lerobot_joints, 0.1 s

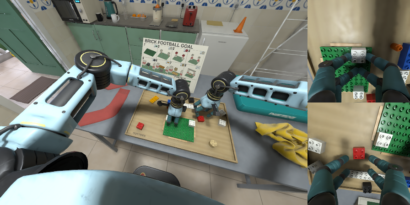R joints 105 37 -120 96 -80 68 132, 488 -171 58, 0 0 -100, -20 98 0, 43, tips 19 -30 131, 19 29 131, -19 29 131, -19 -30 131. L joints 94 11 -110 92 -85 71 78, 422 -15 35, -2 0 -100, 100 -1 -2, 26, tips 19 21 129, 19 -21 130, -19 -6 126, -19 6 126. Torso joints 655. Base. Camera 124 17 547, 59 15 -79, 24 -97 0
{"right_j1.pos": 104.7, "right_j2.pos": 37.4, "right_j3.pos": -120.3, "right_j4.pos": 96.4, "right_j5.pos": -79.8, "right_j6.pos": 68.2, "right_j7.pos": 132.4, "right_grip.pos": 38, "right_thumb_x.pos": 18.7, "right_thumb_y.pos": -29.7, "right_thumb_z.pos": 131.1, "right_index_x.pos": 18.6, "right_index_y.pos": 29.5, "right_index_z.pos": 130.5, "right_middle_x.pos": -18.6, "right_middle_y.pos": 29.5, "right_middle_z.pos": 131.3, "right_ring_x.pos": -18.6, "right_ring_y.pos": -29.9, "right_ring_z.pos": 131.3, "left_j1.pos": 94.5, "left_j2.pos": 10.9, "left_j3.pos": -110.2, "left_j4.pos": 91.5, "left_j5.pos": -84.6, "left_j6.pos": 70.8, "left_j7.pos": 78.4, "left_grip.pos": 23, "left_thumb_x.pos": 18.6, "left_thumb_y.pos": 20.8, "left_thumb_z.pos": 129.5, "left_index_x.pos": 18.6, "left_index_y.pos": -21.4, "left_index_z.pos": 130.3, "left_middle_x.pos": -18.6, "left_middle_y.pos": -6.2, "left_middle_z.pos": 125.8, "left_ring_x.pos": -18.6, "left_ring_y.pos": 5.6, "left_ring_z.pos": 125.8, "t1.pos": 654.7, "forward.pos": 0.0, "left.pos": 0.0, "turn_left.pos": 0.0}

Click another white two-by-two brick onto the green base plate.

{"right_j1.pos": 101.8, "right_j2.pos": 36.1, "right_j3.pos": -121.1, "right_j4.pos": 94.5, "right_j5.pos": -81.5, "right_j6.pos": 65.7, "right_j7.pos": 132.6, "right_grip.pos": 39, "right_thumb_x.pos": 18.7, "right_thumb_y.pos": -29.8, "right_thumb_z.pos": 131.4, "right_index_x.pos": 18.6, "right_index_y.pos": 29.7, "right_index_z.pos": 130.5, "right_middle_x.pos": -18.6, "right_middle_y.pos": 29.9, "right_middle_z.pos": 131.5, "right_ring_x.pos": -18.6, "right_ring_y.pos": -29.6, "right_ring_z.pos": 130.8, "left_j1.pos": 94.8, "left_j2.pos": 11.1, "left_j3.pos": -110.1, "left_j4.pos": 92.0, "left_j5.pos": -84.5, "left_j6.pos": 71.1, "left_j7.pos": 78.7, "left_grip.pos": 28, "left_thumb_x.pos": 18.6, "left_thumb_y.pos": 24.8, "left_thumb_z.pos": 129.5, "left_index_x.pos": 18.6, "left_index_y.pos": -25.4, "left_index_z.pos": 130.3, "left_middle_x.pos": -18.6, "left_middle_y.pos": -10.2, "left_middle_z.pos": 125.8, "left_ring_x.pos": -18.6, "left_ring_y.pos": 9.5, "left_ring_z.pos": 125.8, "t1.pos": 654.3, "forward.pos": -0.1, "left.pos": -0.1, "turn_left.pos": 0.0}
